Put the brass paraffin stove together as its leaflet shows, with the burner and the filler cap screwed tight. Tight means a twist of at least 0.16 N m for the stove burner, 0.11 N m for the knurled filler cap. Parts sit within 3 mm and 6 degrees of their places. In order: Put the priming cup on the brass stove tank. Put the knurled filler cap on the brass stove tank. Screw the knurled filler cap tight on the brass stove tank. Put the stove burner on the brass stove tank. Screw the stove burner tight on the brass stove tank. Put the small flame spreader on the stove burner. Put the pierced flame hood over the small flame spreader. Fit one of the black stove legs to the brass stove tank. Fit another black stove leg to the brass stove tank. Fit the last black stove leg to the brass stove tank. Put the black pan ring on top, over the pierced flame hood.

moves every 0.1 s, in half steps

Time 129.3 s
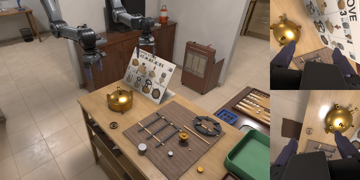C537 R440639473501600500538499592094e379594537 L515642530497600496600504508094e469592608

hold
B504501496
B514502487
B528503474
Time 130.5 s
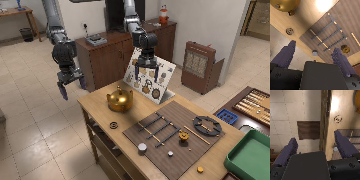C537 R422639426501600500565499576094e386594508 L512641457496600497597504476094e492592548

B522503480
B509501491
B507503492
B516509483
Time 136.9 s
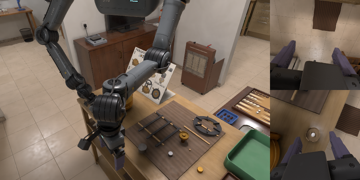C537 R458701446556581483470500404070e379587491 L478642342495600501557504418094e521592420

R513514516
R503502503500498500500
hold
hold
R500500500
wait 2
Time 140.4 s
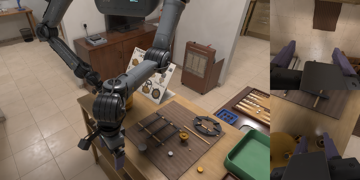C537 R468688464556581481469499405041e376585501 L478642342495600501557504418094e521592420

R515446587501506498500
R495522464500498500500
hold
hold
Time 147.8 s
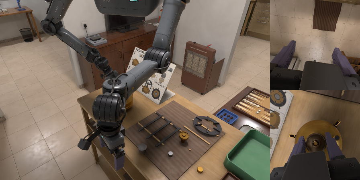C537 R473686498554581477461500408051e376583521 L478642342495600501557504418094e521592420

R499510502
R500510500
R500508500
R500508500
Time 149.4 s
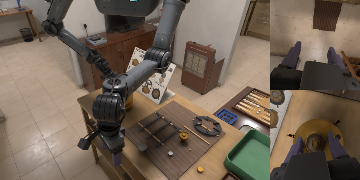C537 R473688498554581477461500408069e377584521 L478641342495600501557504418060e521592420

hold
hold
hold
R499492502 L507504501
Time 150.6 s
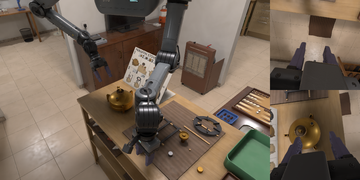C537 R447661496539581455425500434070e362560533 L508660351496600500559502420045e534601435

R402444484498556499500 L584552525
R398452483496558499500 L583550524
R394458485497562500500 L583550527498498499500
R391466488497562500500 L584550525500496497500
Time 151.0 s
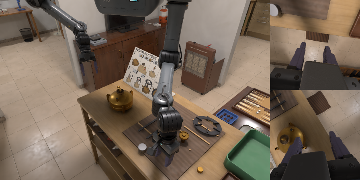C537 R428651493520580443405500467070e357547537 L525670356497600500560502420045e538603444

R386474488497564500500 L584550525
R383482486497566500500 L584550525500498497500
R382488490496566502500 L583552527
R383490491497566503500 L584550525498498499500
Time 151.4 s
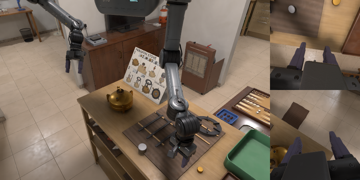C537 R399646491486579440402500522070e356541537 L546683363498600501562501421045e540604449

R382492493499566502500 L583548524498498499500e515502510
R382490493497566503500 L580548524500498497500
R383490494497566503500 L577550524
R385490496499566502500 L570550520498498499500
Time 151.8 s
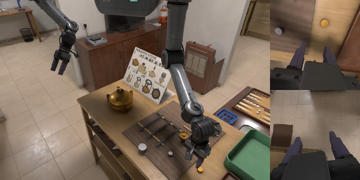C537 R373644489458578453425500567070e354537535 L564694368500600500563501422045e543604449

R386490497499566502500 L564546518
R392492497499562502500 L555540516
R403492499499556502500 L541530511
R416492499500550503500 L525520508
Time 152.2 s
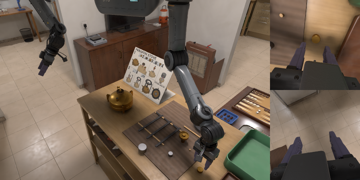C537 R351642489441577476462500593070e351528532 L574702371500600500563500423045e547604446

R436492500502538501500 L512510505
R456494502500526500500
R479496503
hold
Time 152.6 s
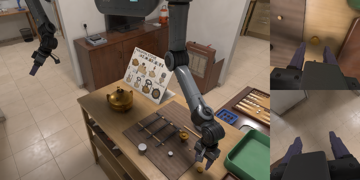C537 R342641489437576486478500597070e350521530 L575703372500600500563500423045e548604446

hold
hold
hold
R500500500500502500500
hold
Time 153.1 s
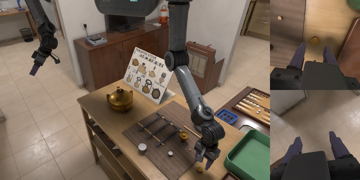C537 R342641489437576486478500598070e350521530 L575703372500600500563500423045e548604446

R500500500500500500500 L498512499
R500502500 L500530497
L501540496
R501500498 L501544496
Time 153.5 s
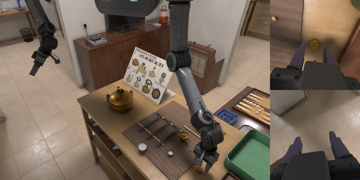C537 R342641489437576486478500598070e350521530 L575710371500600500563500423045e549603441

L498540499
L500532500
L500522500
hold
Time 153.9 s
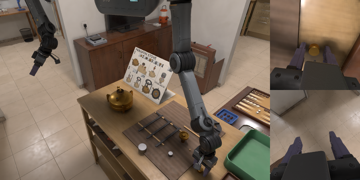C537 R343641489437576486478500598070e350521530 L575716371500600500563500423045e552601434

hold
hold
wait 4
L500502500
hold
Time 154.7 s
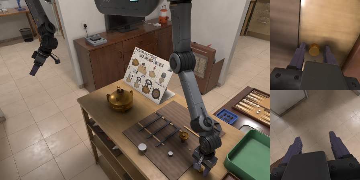C537 R343641489437576486478500598070e350521530 L575716371500600500563500423045e552601434

hold
L500500500500498500460
L500500500500498500460
L500500500500500500460
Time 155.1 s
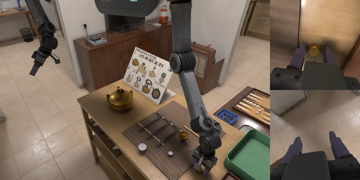C537 R343641489437576486478500598070e350521530 L575717371500600500564500423045e552601434

hold
hold
L500500500500500500468
hold
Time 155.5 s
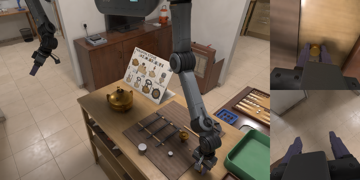C537 R343641489437576486478500598070e350521530 L575717371500600500564500423026e552601434

L500486500
L500462500
L500434500e484516558
L500410500
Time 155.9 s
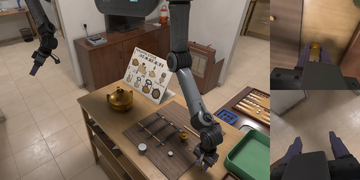C537 R342641489437576486478500598070e350521530 L575708371500600500564500423026e549603442

L500396500
L498394499
L500394500
L500394500
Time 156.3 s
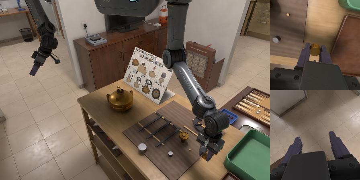C537 R342641489437576486478500598070e350521530 L576685371500600499564499423026e546605453

L498398499
L501404498
L501422498
L500444500
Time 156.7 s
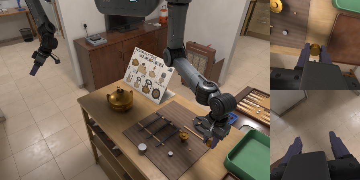C537 R343641489437577486478500598070e350521530 L575664371500600500564500423026e547605457

L500468500
hold
hold
hold
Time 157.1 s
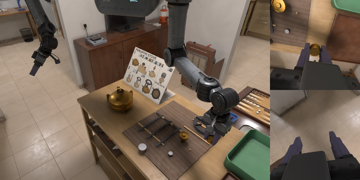C537 R343641489437576486478500598070e350521530 L575660371500600500564500423026e548605457

hold
B499499498
B491496488
L499500502 B478491471
L499502507501500498500 B464487455
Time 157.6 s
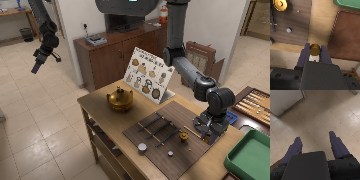C537 R342641499437576489483500598070e352521541 L570659372500600500561500420026e546605459

B456484444
B454483441
B457484445
B466487457
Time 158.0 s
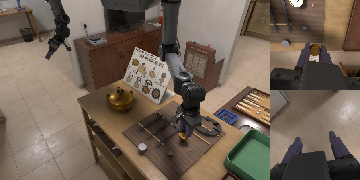C537 R346641542436577499498500600070e363521586 L551660381500600500548500412026e541605472

B479492473
B491496488
B492494487
B482486471
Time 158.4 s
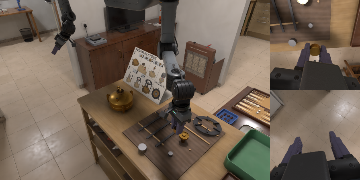C537 R351641563436577504506500600070e369521601 L542659385500600500540499408026e539605476

B469477454
B461472443
B459471441
B462473446
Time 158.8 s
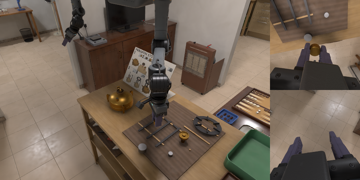C537 R360641606437576515522500597070e384521640 L519660399501600500525500403026e532605489

B471479458
B483488474
hold
hold
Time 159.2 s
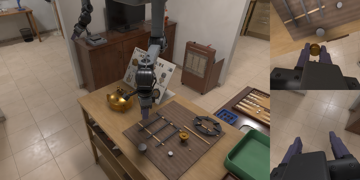C537 R368641629439577520531500595070e395521660 L509660409501600500516500401026e529605496

hold
hold
hold
hold
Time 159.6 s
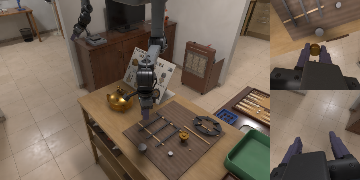C537 R367641627439576520531500595070e395521659 L509660408500600500516500401026e529605496

R510508477500484500466 L487506521
R523516452500466500500 L475514544
R535526432500450500500 L465524568500498500500
R540530413500436503500 L455530583
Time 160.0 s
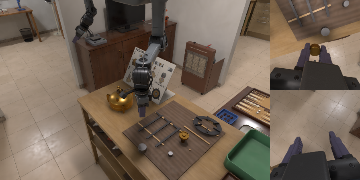C537 R372645617436577505507500600062e396529659 L504663417501600500517500401026e531605503

R546530407499432504500 L451532590500498500500
R550532406499430504500 L451532590
R550534406499430504500 L450532592502498501500
R551534404499430502500 L450530592
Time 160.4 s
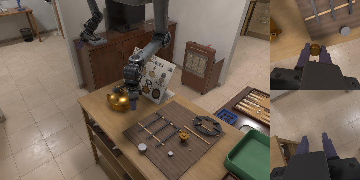C537 R383652596440575471456499590036e399542659 L493670437501600500518500402026e537603514

R553532405497430500500 L450528592502498501500
R554532407497432500500 L448528590500496503500
R556532411500432500500 L450528592
R559532411498430499500 L450524592500498500500e525496498
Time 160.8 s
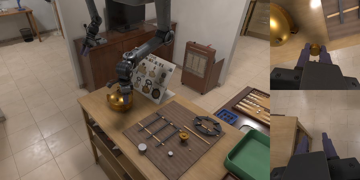C537 R395659576463574444416499555036e400549657 L481677458499600500520500402026e543601519

R557532412498430499500 L450524589e521498491
R557534412498430499500 L451524587502498501500e504500495
R558534415498432499500 L455528580502498501500
R558532418498432499500e476544448 L462530565
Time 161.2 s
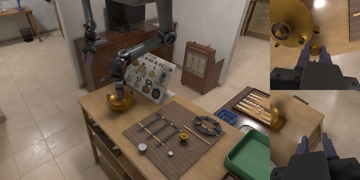C537 R408667556496573432400499505036e398557650 L471683477500600500522500402026e545601518

R559532419500430497500 L474526546
R555532421501430498500 L480520533
R557532425501432498500 L491510519
R555532424500432497500
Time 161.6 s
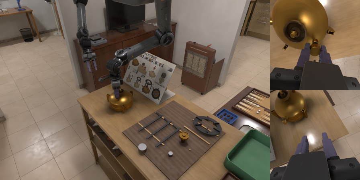C537 R421674539532572439411499454036e392569633 L466687485500600500522500402026e542602519

R555534424500432497500
R553534427501434498500
R549536431501440498500e492532347
R546542434501450498500e506526346
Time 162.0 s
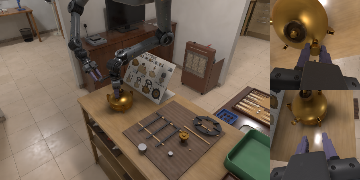C537 R433682522559571461444500417036e389579603 L466687485500600500522500402026e542602519

R541546440500460500500
R534546448500468500500
R524536460502476501500
R516524472502486501500
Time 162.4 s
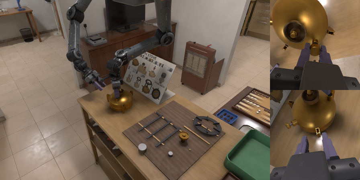C537 R441691510567570477468500405036e396583575 L466687485500600500522500402026e542602519

R508514488502494501500
hold
R497502500500500500500
hold
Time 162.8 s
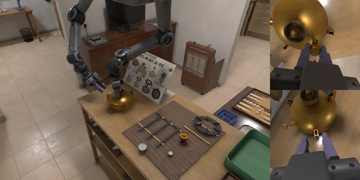C537 R442693509568571479470500404036e399584571 L466687485500600500522500402026e542602519

hold
hold
hold
R511514496
R521528491
